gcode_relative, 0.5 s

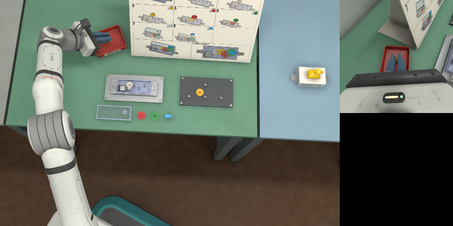R 708 369 55, 64 -38 -67, -52 -86 0, 6. Camera 281 -100 1291, 23 12 -97, 48 -88 1

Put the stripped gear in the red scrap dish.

G91 G1 X0.3 Y0.0 Z-13.8 A0.0 B0.0 C0.2 S0.4
